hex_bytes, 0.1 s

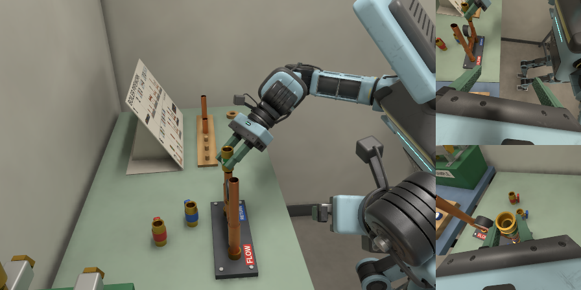R 3 502 752, -67 61 -42, -52 1 85, 32. L 203 388 419, 8 66 74, 99 0 -10, 110. Base. Camera 698, -2 52 86, 100 3 0

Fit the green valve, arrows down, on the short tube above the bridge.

7EF80280E82E80980DFFF800800800800800800000800800800
